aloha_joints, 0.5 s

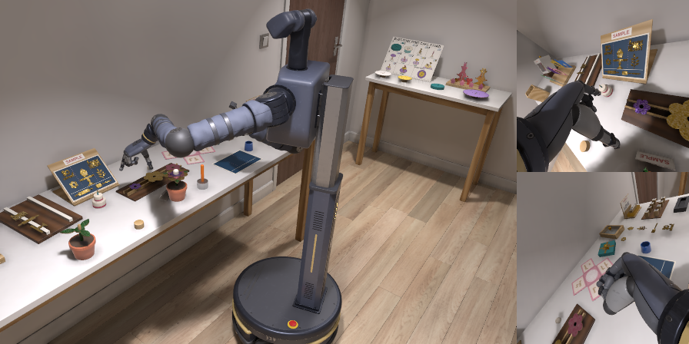R joints 1 4 -54 125 -63 -106 139, 423 -90 191, 87 10 -49, 4 -99 -13, 0, tips 21 44 81, 17 48 125, 7 44 75, -10 40 66, -22 39 59. L joints 73 48 -89 98 38 -77 90, 605 274 151, 2 0 -100, -85 -52 -2, 70, tips 15 11 123, 15 -104 124, 6 -44 74, -10 -40 66, -21 -39 59. Torso joints 770. Base. Camera -336 1563 1005, 27 -83 -49, -94 -34 4
[1.271, 0.836, -1.550, 1.706, 0.665, -1.343, 1.579, 0.73, 0.015, 0.011, 0.123, 0.015, -0.104, 0.124, 0.006, -0.044, 0.074, -0.010, -0.040, 0.066, -0.021, -0.039, 0.059, 0.022, 0.067, -0.941, 2.173, -1.094, -1.847, 2.426, 0.00, 0.021, 0.044, 0.081, 0.017, 0.048, 0.125, 0.007, 0.044, 0.075, -0.010, 0.040, 0.066, -0.022, 0.039, 0.059, 0.770, 0.000, 0.000, 0.000]

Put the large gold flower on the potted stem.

[1.191, 0.540, -1.594, 1.525, 0.569, -1.244, 1.530, 0.73, 0.015, 0.011, 0.124, 0.015, -0.105, 0.124, 0.006, -0.043, 0.073, -0.010, -0.041, 0.066, -0.021, -0.039, 0.059, 0.022, 0.066, -0.942, 2.173, -1.095, -1.847, 2.425, 0.00, 0.022, 0.044, 0.081, 0.017, 0.048, 0.125, 0.006, 0.044, 0.075, -0.010, 0.040, 0.067, -0.022, 0.039, 0.059, 0.770, 0.000, 0.000, 0.000]
